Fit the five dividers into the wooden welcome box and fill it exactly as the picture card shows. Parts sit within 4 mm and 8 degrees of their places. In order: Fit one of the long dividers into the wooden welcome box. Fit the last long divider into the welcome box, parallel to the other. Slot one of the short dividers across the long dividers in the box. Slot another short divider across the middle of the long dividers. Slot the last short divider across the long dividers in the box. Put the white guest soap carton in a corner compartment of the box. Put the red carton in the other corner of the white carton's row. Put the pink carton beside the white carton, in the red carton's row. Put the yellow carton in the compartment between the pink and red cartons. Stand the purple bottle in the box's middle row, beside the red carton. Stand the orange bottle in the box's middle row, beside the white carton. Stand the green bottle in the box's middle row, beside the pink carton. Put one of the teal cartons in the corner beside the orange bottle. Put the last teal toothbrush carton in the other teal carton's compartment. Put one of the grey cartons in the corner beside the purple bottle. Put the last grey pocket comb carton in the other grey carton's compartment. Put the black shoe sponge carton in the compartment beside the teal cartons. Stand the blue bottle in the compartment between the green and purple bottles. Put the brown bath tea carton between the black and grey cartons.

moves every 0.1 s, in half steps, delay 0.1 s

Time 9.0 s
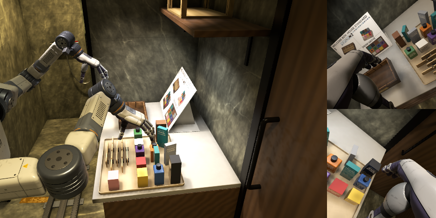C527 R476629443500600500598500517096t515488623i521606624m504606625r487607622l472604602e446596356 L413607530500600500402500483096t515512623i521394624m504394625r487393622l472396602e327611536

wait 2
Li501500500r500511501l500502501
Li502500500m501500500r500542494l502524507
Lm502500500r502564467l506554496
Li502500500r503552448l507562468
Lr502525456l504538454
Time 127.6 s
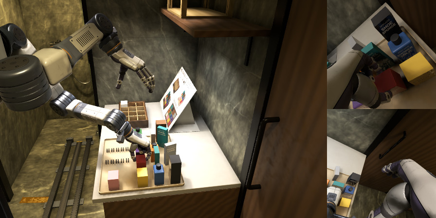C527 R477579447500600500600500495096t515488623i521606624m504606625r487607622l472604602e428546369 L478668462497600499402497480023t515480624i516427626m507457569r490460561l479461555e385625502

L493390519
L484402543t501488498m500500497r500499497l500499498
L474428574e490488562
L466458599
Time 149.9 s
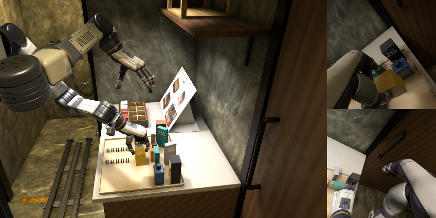C527 R477579447500600500600500494096t515488623i521606624m504606625r487607622l472604602e428546369 L477650456511599502403511480024t515481624i515428625m507456565r491460558l479460553e389622507

L467488609
L467490611m500499499r499499499l500499499
L465492611e448478596
L465492609
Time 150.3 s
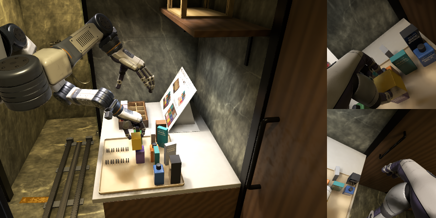C527 R477579447500600500600500495096t515488623i521606624m504606625r487607622l472604602e428546369 L470648478511599502403511481024t515481624i515428625m507456563r490459557l478459552e379619525

L467492609t500487498m500499499r500499499l500499499
L467492609
L467492609
L465492611
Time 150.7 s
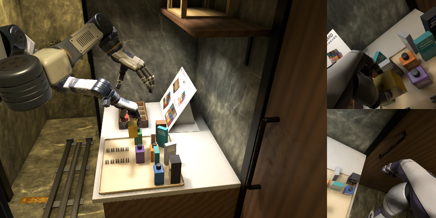C527 R477579447500600500600500495096t515488623i521606624m504606625r487607622l472604602e428546369 L463646500511599502403511480025t515481624i515428625m507455562r490458556l478458551e367612543

L467490611e439428583
L467492609e442420578
L467492609
L465492611
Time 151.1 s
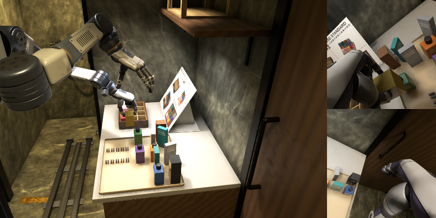C527 R477579447500600500600500495096t515488623i521606624m504606625r487607622l472604602e428546369 L457645522511599502403511481025t515481624i515428625m507455562r490458556l478458551e355596558

L465490611
L465492611
L467492609
L467492609
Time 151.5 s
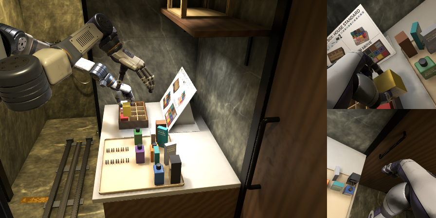C527 R477579447500600500600500495096t515488623i521606624m504606625r487607622l472604602e428546369 L450643544511599502403511480025t515481624i515428625m507455562r490458556l478458551e346577568

L468492607
L468498607
L469506603e454500494
L473526588e465516491
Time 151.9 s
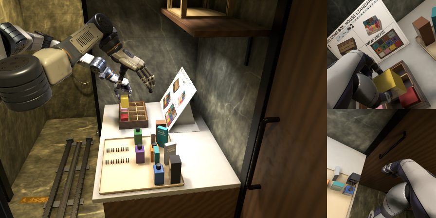C527 R477579447500600500600500495096t515488623i521606624m504606625r487607622l472604602e428546369 L443642565511599502403511481025t515481624i515428625m507455562r490458556l478458551e337570569

L479550563e487520493
L488560536e507514498
L496560515e511518497
L501542502e509518496
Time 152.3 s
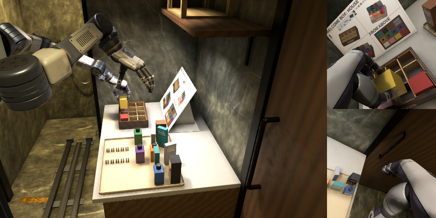C527 R477579447500600500600500494096t515488623i521606624m504606625r487607622l472604602e428546369 L441653574511599502403511480025t515481624i515428625m507455562r490458556l478458551e337573568

L501520498e505510497
hold
L498500499
hold
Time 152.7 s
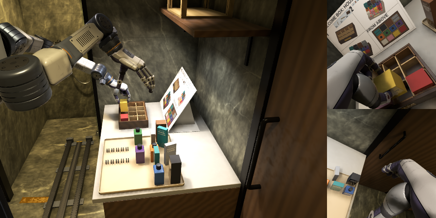C527 R476579447500600500600500494096t515488623i521606624m504606625r487607622l472604602e428546369 L441655574511599502403511480025t515481624i515428625m507455562r490458556l478458551e338574568

hold
L500506500
L499512502499500502500
L499518502499502504500
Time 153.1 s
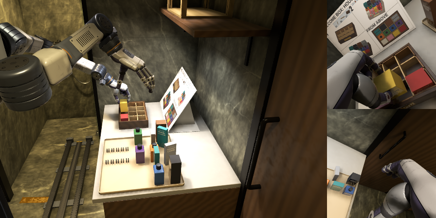C527 R477579447500600500600500495096t515488623i521606624m504606625r487607622l472604602e428546369 L440657574510599502403510480025t515481624i515428625m507455562r490458556l478458551e338575568

L500520500
L500522500
L500524500
L500522500
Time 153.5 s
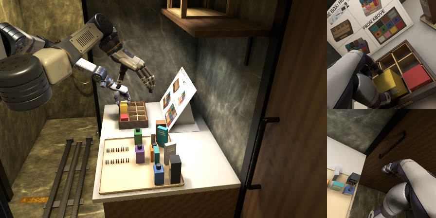C527 R477579447500600500600500494096t515488623i521606624m504606625r487607622l472604602e428546369 L440661574509600502402509481025t515481624i515428625m507455562r490458556l478458551e340576568

L500524500
L500528500
L500534500
L500536500
